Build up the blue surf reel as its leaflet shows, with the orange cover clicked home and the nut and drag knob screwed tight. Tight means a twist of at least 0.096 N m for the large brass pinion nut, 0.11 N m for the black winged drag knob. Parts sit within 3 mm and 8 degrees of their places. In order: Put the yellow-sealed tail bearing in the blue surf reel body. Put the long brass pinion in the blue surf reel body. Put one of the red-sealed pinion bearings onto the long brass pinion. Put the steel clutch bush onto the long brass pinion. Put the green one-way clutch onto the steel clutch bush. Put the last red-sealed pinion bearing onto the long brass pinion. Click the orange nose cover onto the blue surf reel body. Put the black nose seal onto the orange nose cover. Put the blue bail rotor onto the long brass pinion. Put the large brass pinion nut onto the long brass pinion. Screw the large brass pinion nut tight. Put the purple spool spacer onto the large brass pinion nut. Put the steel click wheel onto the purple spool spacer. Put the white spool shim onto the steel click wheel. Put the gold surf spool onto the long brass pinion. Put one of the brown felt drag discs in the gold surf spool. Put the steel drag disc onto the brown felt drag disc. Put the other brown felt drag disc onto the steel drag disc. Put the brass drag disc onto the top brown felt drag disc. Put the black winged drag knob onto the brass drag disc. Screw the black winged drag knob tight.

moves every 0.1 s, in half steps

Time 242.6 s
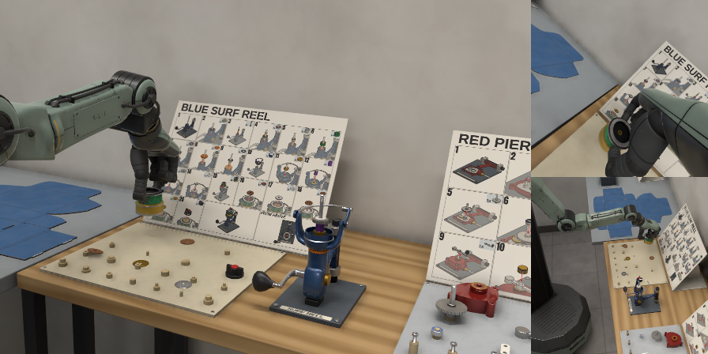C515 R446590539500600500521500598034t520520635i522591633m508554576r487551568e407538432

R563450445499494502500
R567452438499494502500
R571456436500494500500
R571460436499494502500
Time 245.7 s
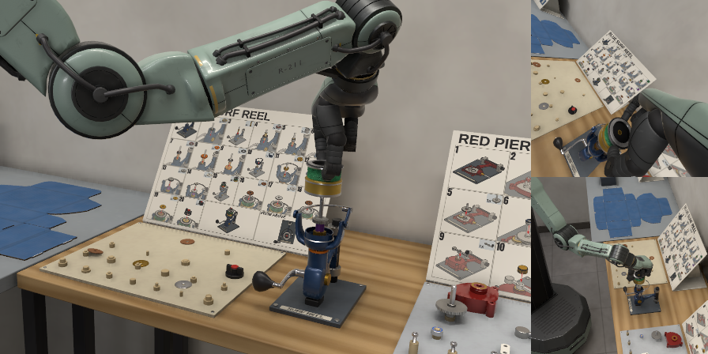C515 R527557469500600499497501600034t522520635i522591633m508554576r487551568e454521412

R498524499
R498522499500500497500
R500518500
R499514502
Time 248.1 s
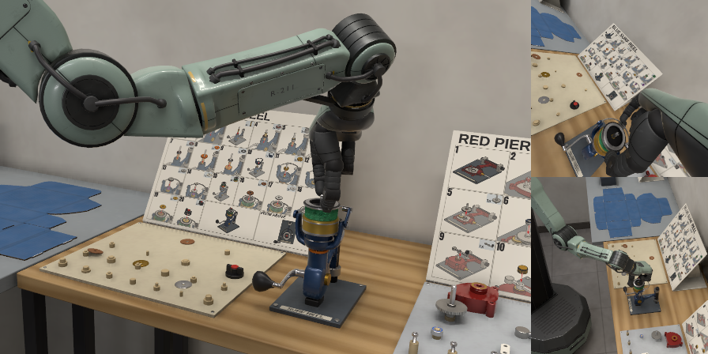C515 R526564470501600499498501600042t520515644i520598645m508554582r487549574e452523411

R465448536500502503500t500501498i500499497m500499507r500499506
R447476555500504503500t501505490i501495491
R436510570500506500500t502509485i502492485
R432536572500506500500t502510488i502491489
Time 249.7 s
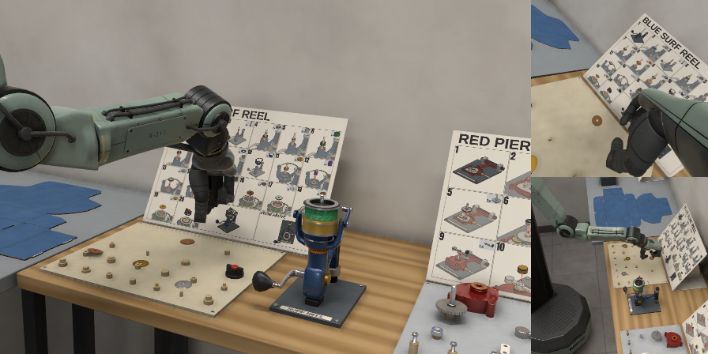C515 R475595522500600499511501599016t522531629i523581630m508553589r487548580e421536428

R450552552
R465546536503504500500t500501500
R481534521r500500501
R494518508
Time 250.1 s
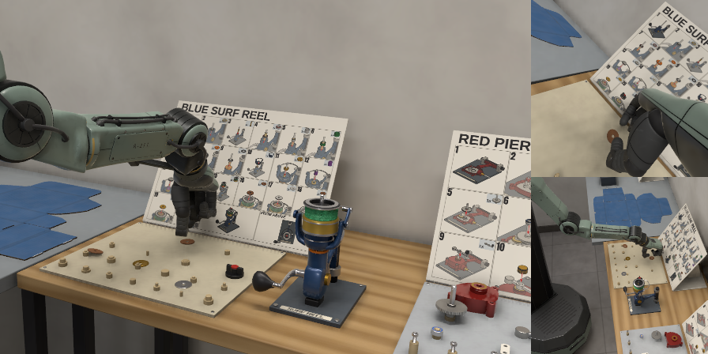C515 R466607533500600500514501599015t523532629i523580630m508553590r487548579e418534433

hold
R500500500
hold
hold
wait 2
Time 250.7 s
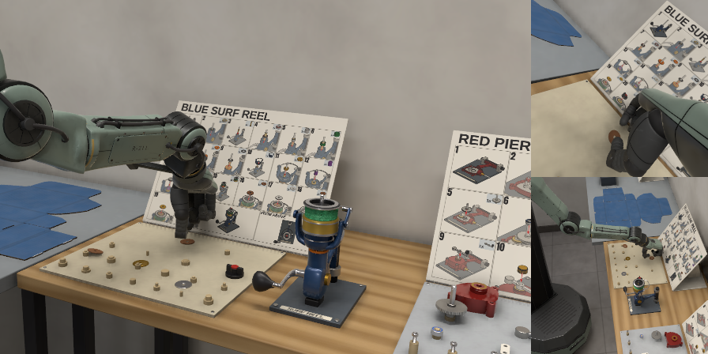C515 R465608533500600500514500599015t523532629i523580630m508553590r487548580e418534433

R500506500
R500514500
R500520500
R500520500
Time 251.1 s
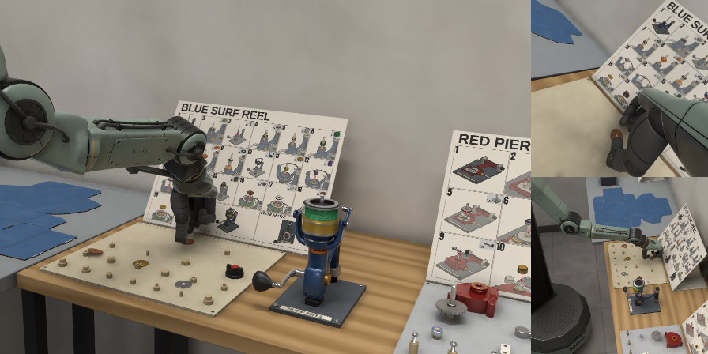C515 R465611533500600500514500599015t523532629i523580630m508553590r487548580e419534433

R498516499
R500510500
R498506499
hold
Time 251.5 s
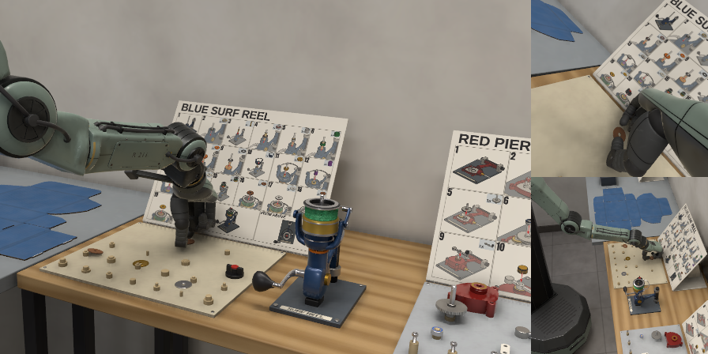C515 R465613533500600500514500599014t523533628i523580630m508553590r487548580e419533434

Rt500501501i500499500
Rt500504501i501495500
hold
Ri501495500
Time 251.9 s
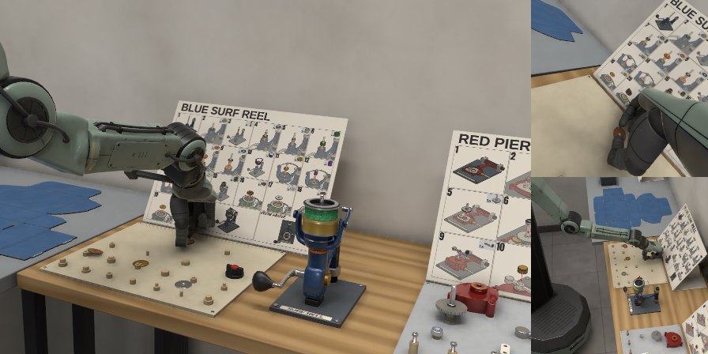C515 R465613533500600500514500599010t522536628i524576630m508553590r487548580e419533434

Rt500503500i499500500
hold
R501504498i500501500
R501498498t500502501
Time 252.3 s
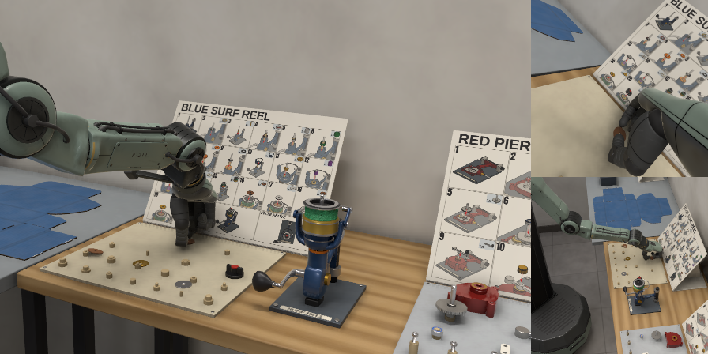C515 R465613533500600500514500599007t522538628i524576630m508553590r487548580e419533434

R500492500t500502501
R500486500t500503500
R498480499t500503500
R500476500t500503500
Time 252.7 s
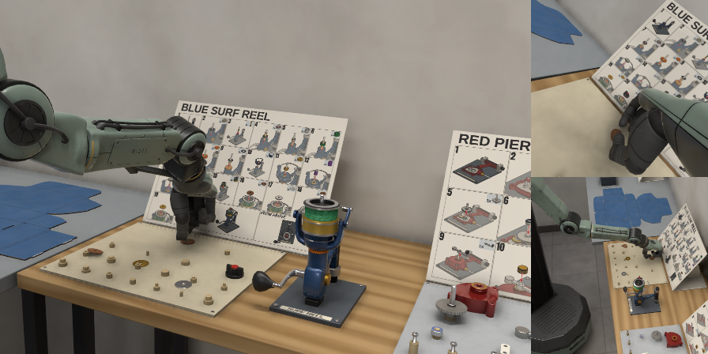C515 R465609533500600500514500599004t523541629i524576631m508553590r487548580e418534433

R500474500
R500484500t500502500
R500494500t500502500
Rt500502500
Rt500503500
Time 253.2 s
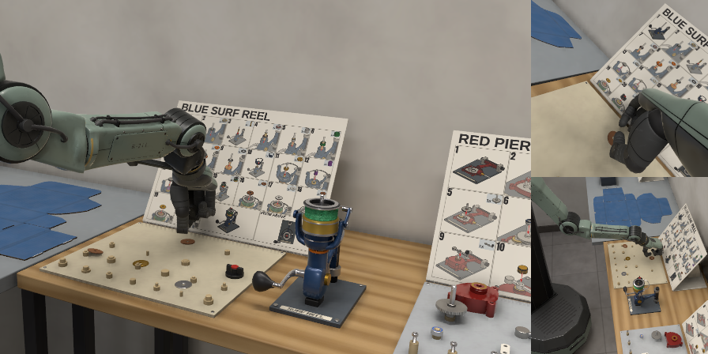C515 R465606533500600500514500599002t523543629i524576631m508553590r487548580e418535432

hold
Rt500503500
Rt500503500
hold
Rt500503500
Rt499500500
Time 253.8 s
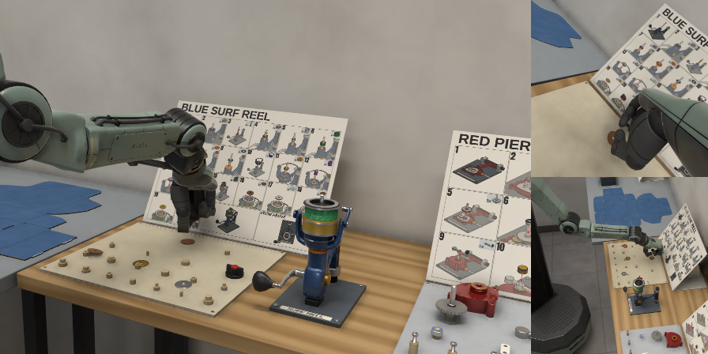C515 R465606533500600500514500599000t523548629i524576631m508553590r487548580e418535432

Rt500500499i500497499m500500498r500500499
Rt500501498i500495499m500499496r500500496
Rt500501500i500498500m499500500r500500499
Rt500502501i500497501m500500502r500500501
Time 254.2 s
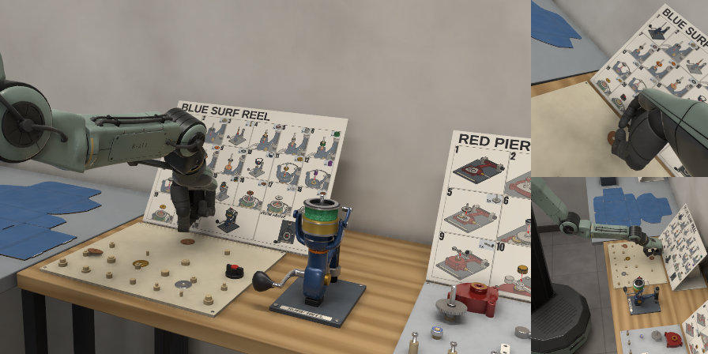C515 R465606533500600500514500599000t522549628i524573630m508552588r487548578e418535432

Ri501496501
Rt500501500m500500501
Rt500492500i500499500
Rt500489500i499504500
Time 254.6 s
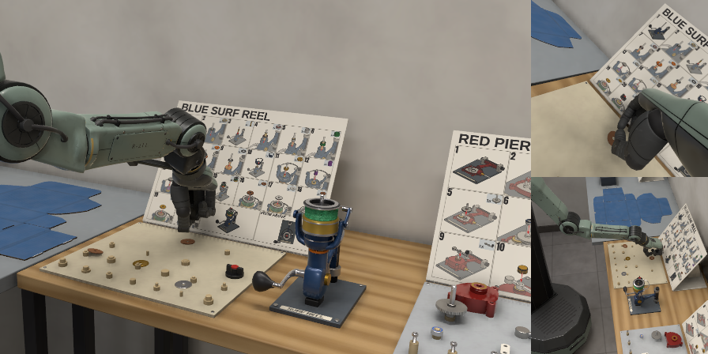C515 R465606533500600500514500599000t522547629i525570631m508552590r487548580e418535432

Rt500486501i499508500
Rt500488500i499510499
hold
hold
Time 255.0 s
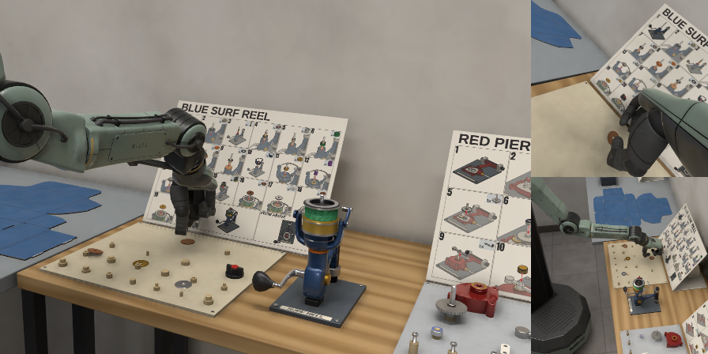C515 R465606533500600500514500599014t522533629i523580630m508552590r487548580e418535432

R500502500
R500510500
R502520501
R503526500
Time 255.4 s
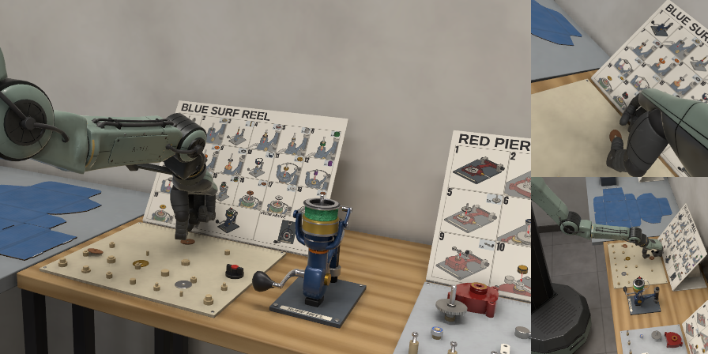C515 R465609533500600500514500599015t522532629i523580630m508552590r487548580e418534433

R501524498
R498520499
R500512500
R500506500
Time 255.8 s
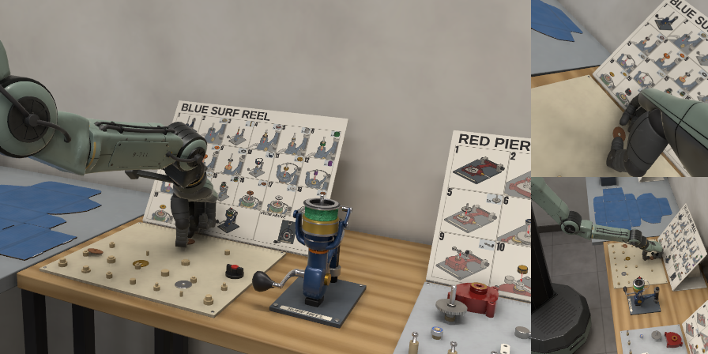C515 R466613533500600500514500599015t523533628i523580630m508552590r487548580e419533434

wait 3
Rt499500501
hold
hold
Rt500502501i500499501
Rt500505501i500496501
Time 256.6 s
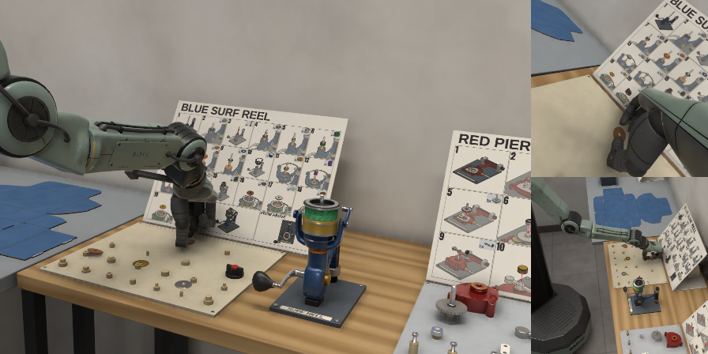C515 R465613533500600500514500599015t522533628i523580630m508552590r487548580e419533434

Ri500495500
Ri500495500
Ri501495500
Rt500501500i500500499
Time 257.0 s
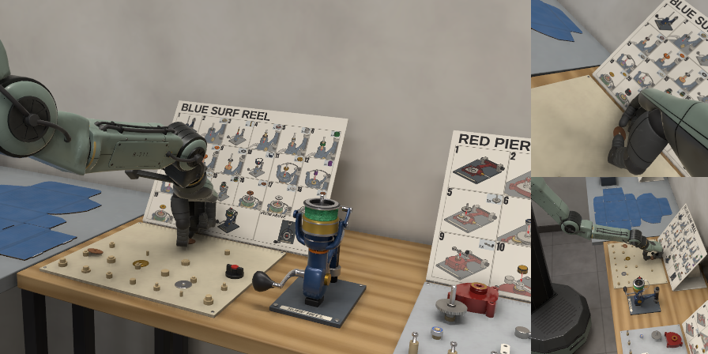C515 R466613533500600500514500599008t522537629i523576631m508552590r487548580e419533434

Rt500501500i500500499
Rt500503500
hold
hold
R498502499t500502501
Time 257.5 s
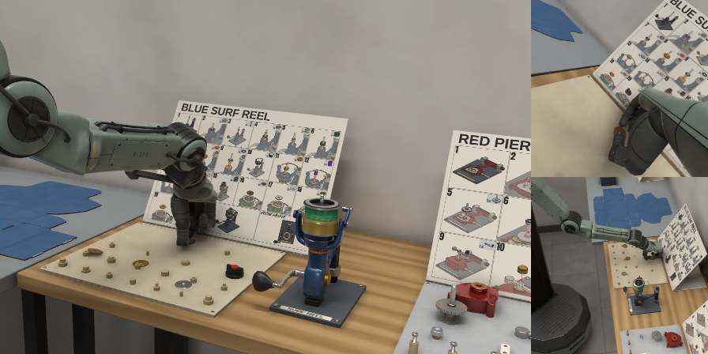C515 R466613533500600500514500599006t522539628i523577631m508552590r487548580e419533434

R498500499
R500496500
R501494498t500502500
R501490498t500502500
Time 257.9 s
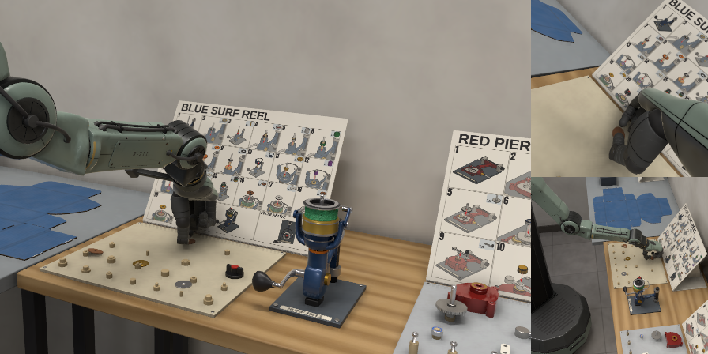C515 R466612533500600500514500599004t523541629i523577630m508552590r487548580e419534434

R498488499t500502500
R500484500t500502500
R500484500t500502500
R500482500t500502500
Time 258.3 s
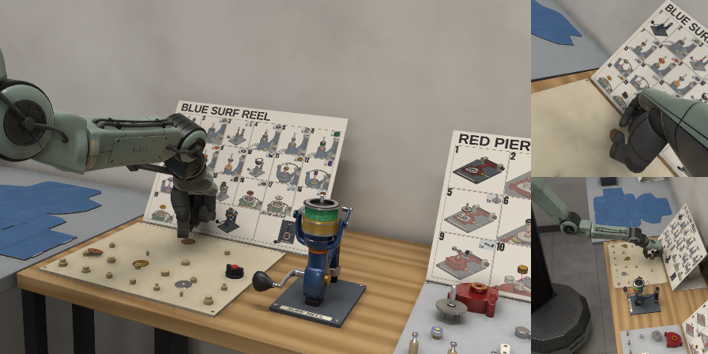C515 R465609533500600500514500599002t523543629i523577630m508552590r487548580e418534433

R500482500t500503500
hold
Rt500503499
hold
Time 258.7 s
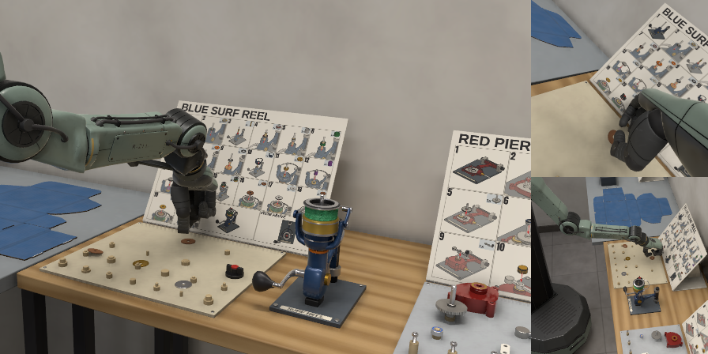C515 R465607533500600500514500599000t523547629i523577630m508552590r487548580e418535432

Rt500502500
R500498500t500502500
hold
R500500500t500502500
Rt500499499i501498499m500500499r500500499
Rt500501499i501496499m500499496r500500496
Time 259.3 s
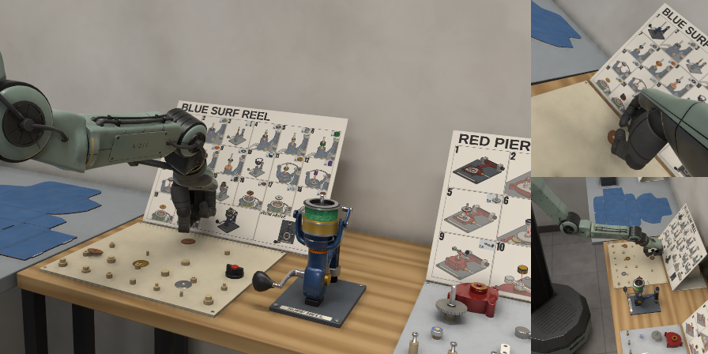C515 R465606533500600500514500599000t523549628i523577630m508552590r487548580e418534432

Rt499500500i500499500m500501500r500500501
Rt500502501i500496501m500500501r500500501
Ri500496501
Rm500500501
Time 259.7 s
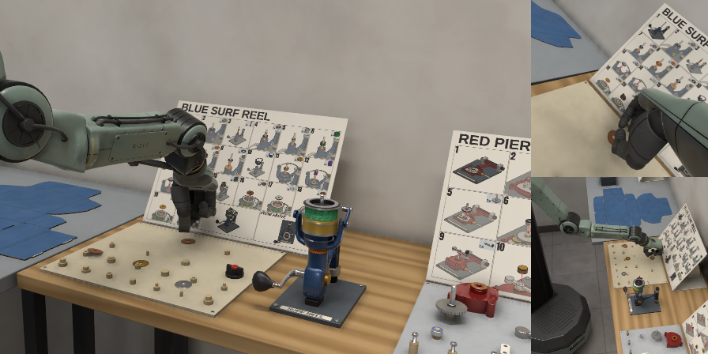C515 R465606533500600500514500599000t523550629i524572631m508552589r487548579e418534432

Rt499497500i500497500
Rt500490500i500501500
Rt499487500i499505500
Rt500487500i499509500
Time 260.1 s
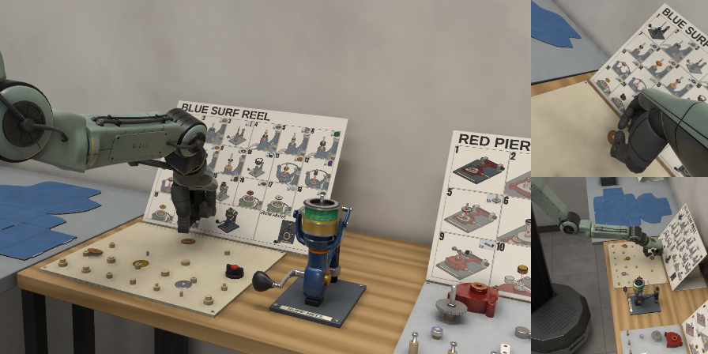C515 R465606533500600500514500599000t522545629i524571631m508552589r487548579e418534432

Rt500490501i499508500
Rt500494500
hold
hold
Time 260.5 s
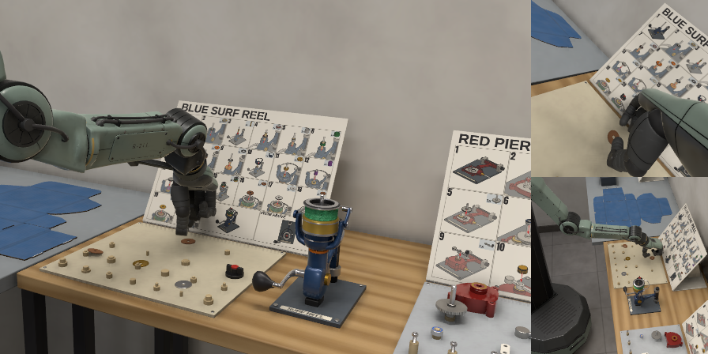C515 R465606533500600500514500599014t522533629i523580631m508552590r487548579e418534432

hold
hold
R500506500503500500500
R500514500506500499500
R500524497508500499500
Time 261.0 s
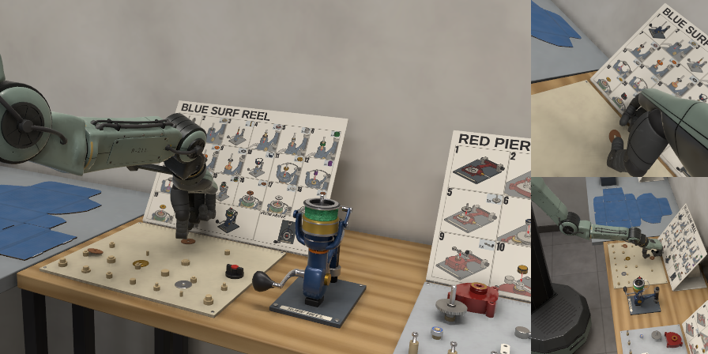C515 R465608533500600502514498599014t522533629i523580631m508552590r487548579e418535432

R501526498510500497500
R501524498
R500516500
R500508500
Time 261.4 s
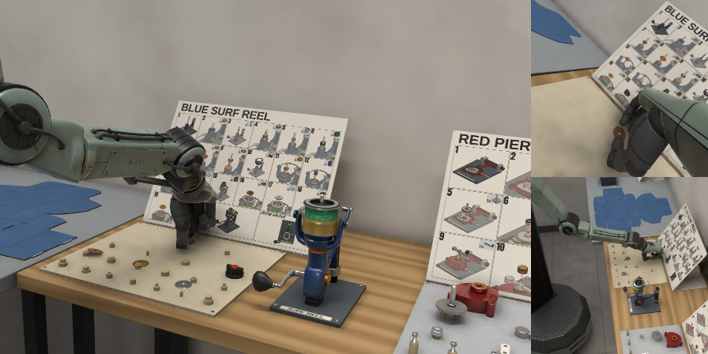C515 R466613533501600507514493599014t522533628i523580631m508552590r487548579e418535431

hold
hold
Rt501500501
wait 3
Rt500503501i500496500
Rt500505500i500495500
Ri501495500
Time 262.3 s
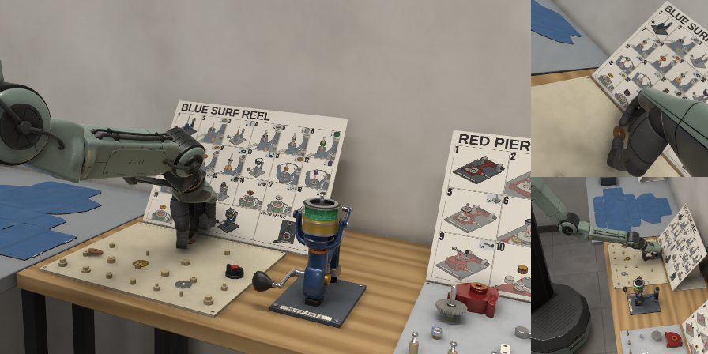C515 R466613533501600506514493599012t522534629i523578631m508552590r487548579e418535431

Rt500499500i500499499
Rt501501499i501497498m500500499r500500499
Rt501503499i501496498m500500496r500500496
hold
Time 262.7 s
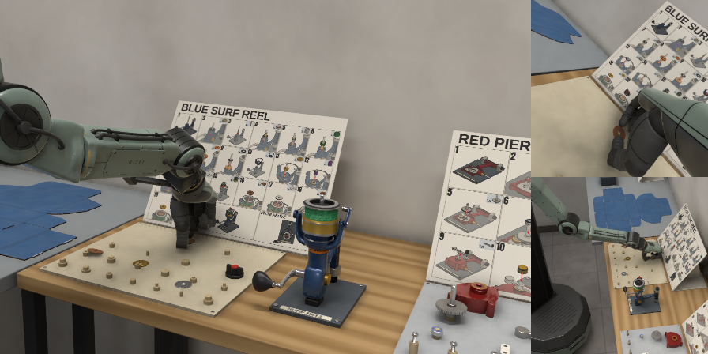C515 R466613533501600506514493599011t522534628i524577631m508553588r487549578e418535431

Rt500503499m500500496r500500496
Rm500500496r500500497
Rm500500496r500500497
Rm500500496r500501497
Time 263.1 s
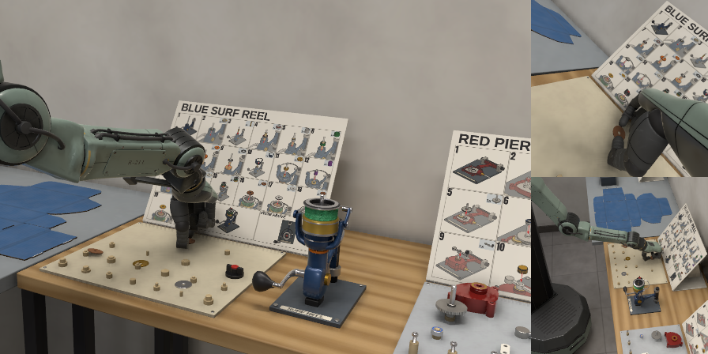C515 R466613533501600507514493599011t522535628i524577631m508553583r487549573e418535431

R498500499
R498496499m500500497r500501497
R500492500
R500486500
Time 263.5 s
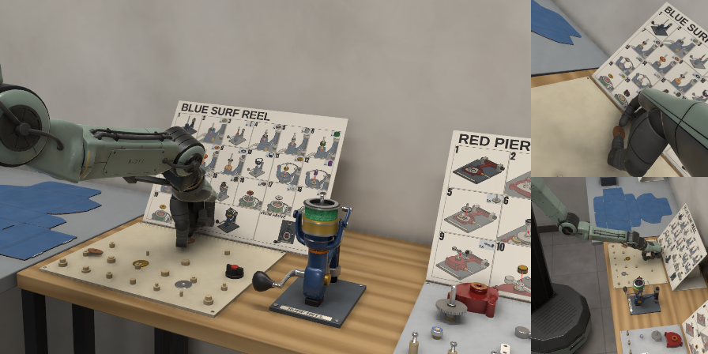C515 R466612533501600506514493599011t522535629i524577631m508553579r487550570e418536431

R500484500m500501499r500501499
R500482500
R500482500
R500482500
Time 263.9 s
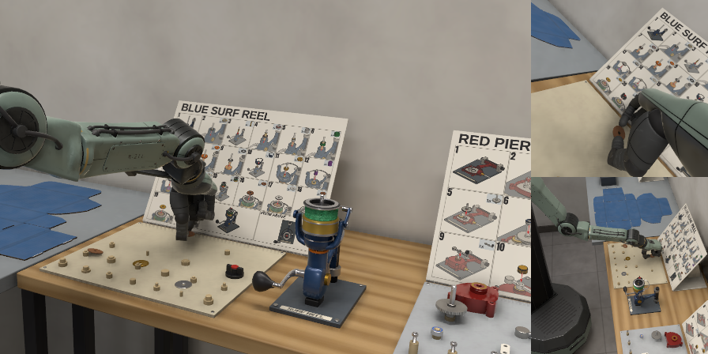C515 R466608533501600507514493599012t522535629i524577631m508554578r487551569e417536430

R500486500
hold
hold
hold
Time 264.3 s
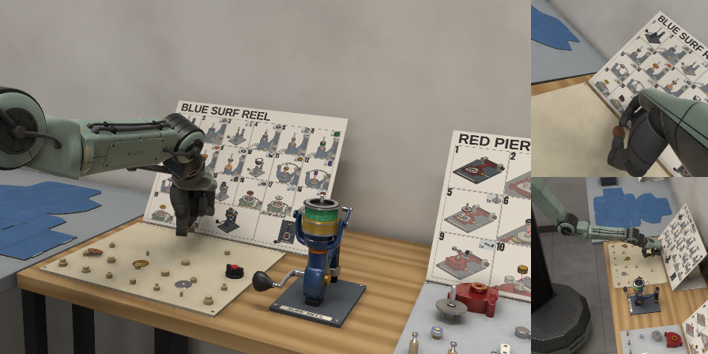C515 R466606533501600506514493599012t522535629i524577631m508554578r487551569e417536430

R509488492
R517472481500502500500
R529456469500504500500
R538446456499506502500
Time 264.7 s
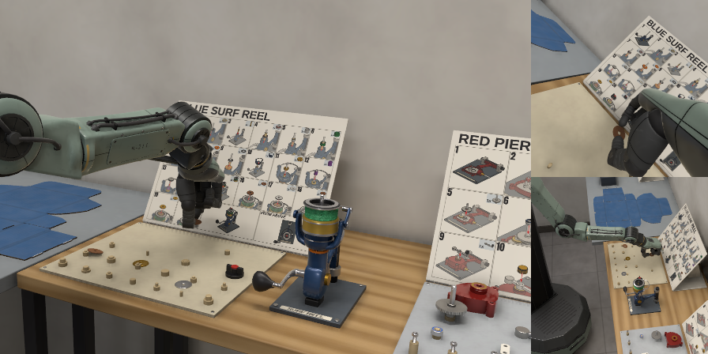C515 R470599528502600507516493599012t522535629i524577631m508554578r487551569e417538427

R549440446499508502500
R555440441500508500500
R557444438500508500500
R559446437497508500500
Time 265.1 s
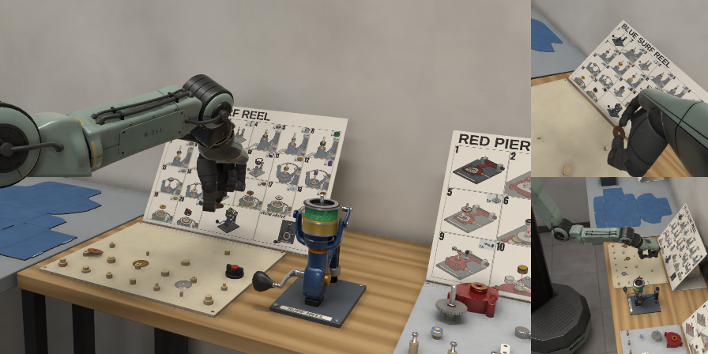C515 R483586515502600507522493597012t522535629i524577631m508554578r487551569e419539420

R559446437497508500500
R561448436497508500500
R561448436499510502500
R561448436499510502500
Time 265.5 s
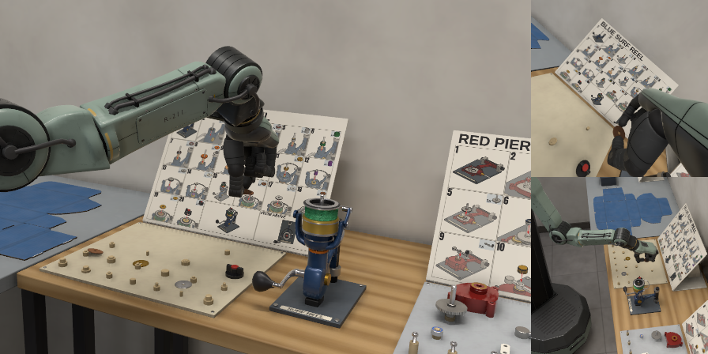C515 R496574501502600506529493596012t522535629i524577631m508554578r487551569e424539417

R561448436497508500500
R561448436497508500500
R561450433498510499500
R564456433498510499500
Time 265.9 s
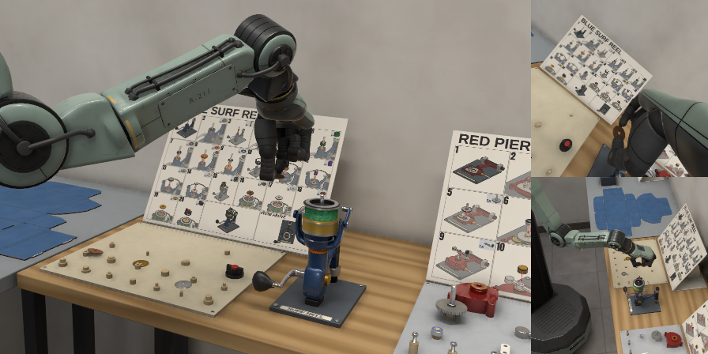C515 R508564488503600506535494594012t522535629i524577631m508554578r487551569e431537414

R565468431497508500500
R565476431499506502500
R556488440500506500500
R544496453498506499500
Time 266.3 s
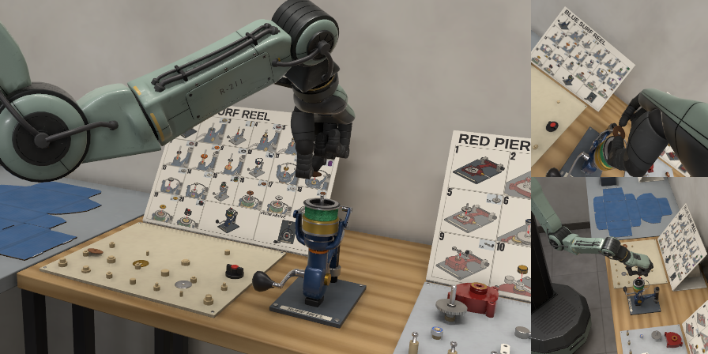C515 R524559472503600505540494591012t522535629i524577631m508554578r487551569e439533410

R526500469
R515498484
hold
hold
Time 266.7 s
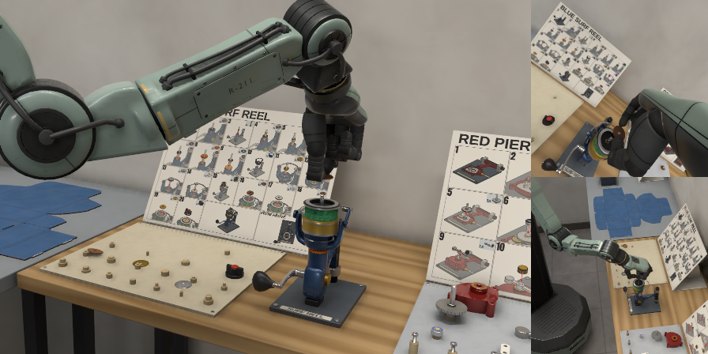C515 R526559469503600504541495591012t522535629i524577631m508554578r487551569e441532408

hold
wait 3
Rt501503499
hold
hold
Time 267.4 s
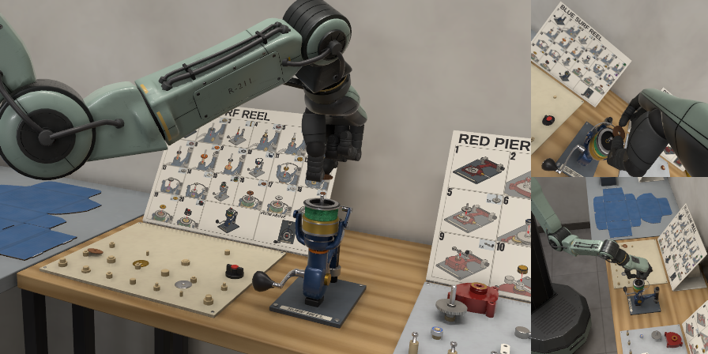C515 R526559469503600504541495591012t523534629i524577631m508554578r487551569e441532409

R500510500
R500520500t501502499i500497499r500500501
R500524500m500499502r500500502
R501524498m500499503r500499503
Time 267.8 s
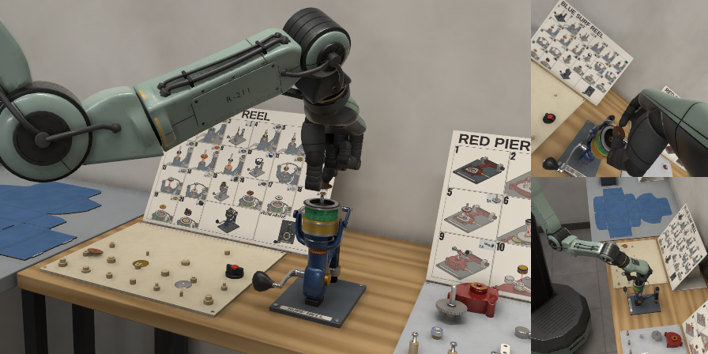C515 R526563469503600504541495591011t523534629i523577631m508553579r487551570e440533408

R501520498
R500514500m500500502
R500512500
R500512500
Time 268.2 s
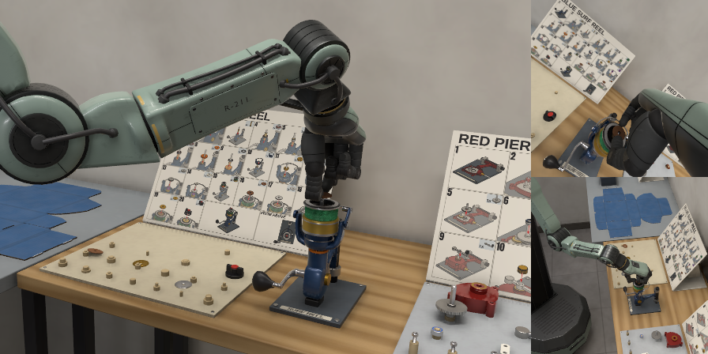C515 R527566469503600504541495591011t523534629i523577631m508553581r487550572e440533408

R500512500
R500512500
hold
hold
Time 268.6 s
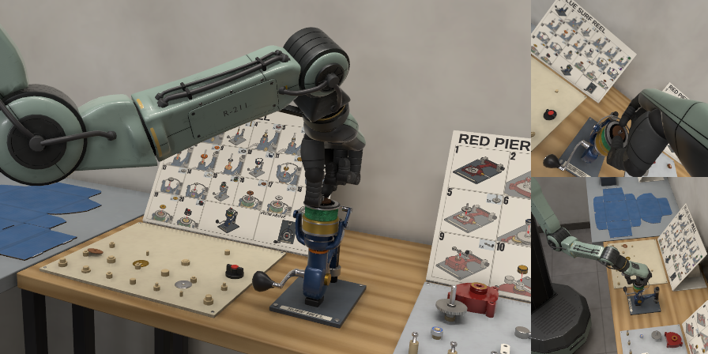C515 R527568469503600504541495591011t523534629i523577631m508553582r487550572e439534408

hold
Rt500501499i500499499
Rt499500500i500499500
Rt500499500i500501500
hold
Rt500498500i500502500
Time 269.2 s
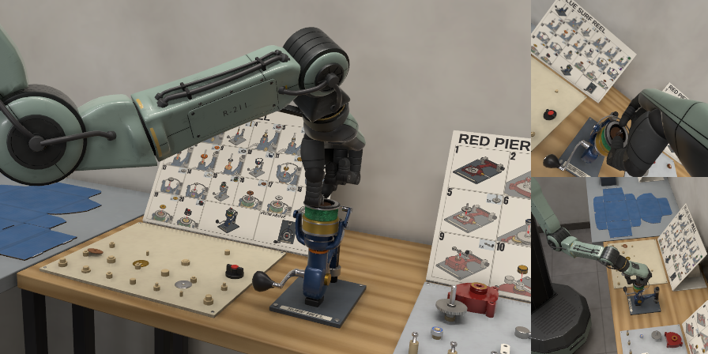C515 R527568469503600504541495591012t523534629i523577631m508553582r487550572e439534408

Ri500503500m500500504r500499503
Rm500500506r500499505
Rt499500500m500500506r500499506
R497492500m500500504
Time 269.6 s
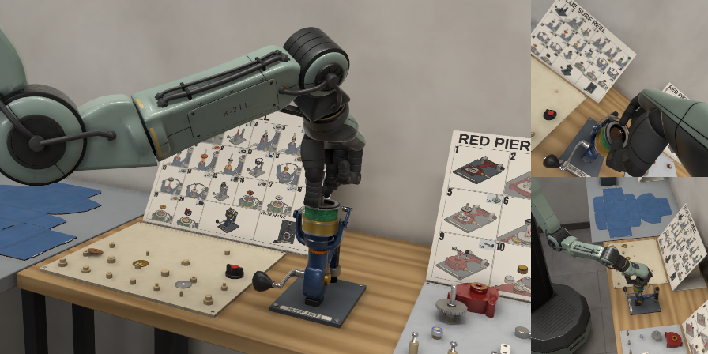C515 R527568469503600504541495591015t523532629i523580631m508553587r487549577e439534408

R496478502r500500503
R479468504500498500500
R451466511500496500500m500500501
R429486516500494500500
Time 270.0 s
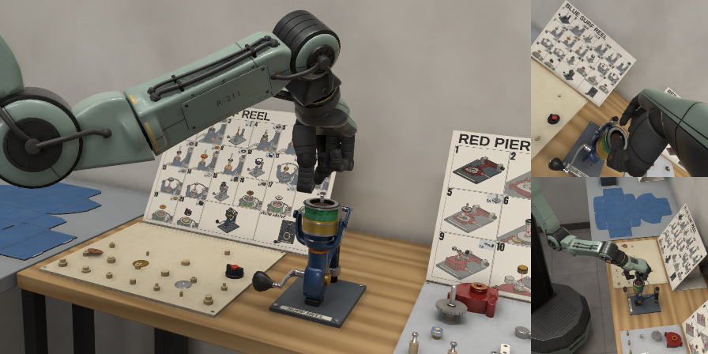C515 R521562470503600505540494592015t522532629i523580631m508552589r487549580e436535408

R419514521499492502500
R417542520500492503500
R424560517500494503500
R429570516500494503500
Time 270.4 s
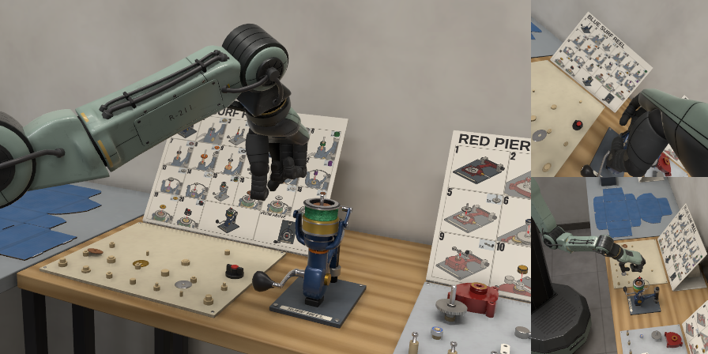C515 R503570474502600505535495594015t522532629i523580631m508552590r487549580e423542406

R433572515502494501500
R433570515500494500500
R433570515500494500500
R432572516502494501500
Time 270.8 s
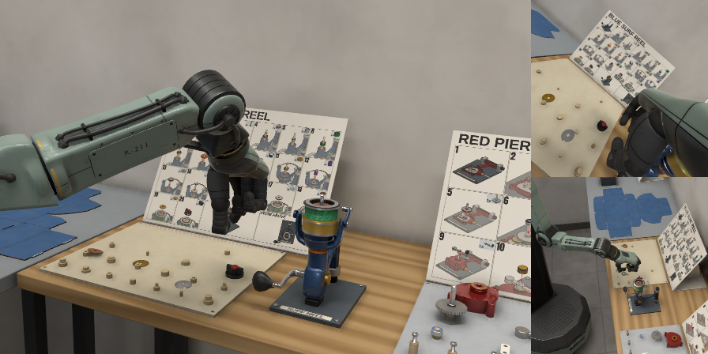C515 R488586477502600504530495595015t522532629i523580631m508552590r487549580e410546402

R432572516502494501500
R436568514500494500500
R442566513
R454558510503496500500
